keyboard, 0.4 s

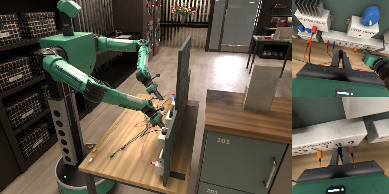R 121 763 1045, 61 77 -19, -30 0 -95, 13. L 100 625 1237, 63 76 -19, -29 0 -96, 13. Base. Camera 1649, 0 45 89, 100 1 0

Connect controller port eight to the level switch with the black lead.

R> a1 z15 L> x13
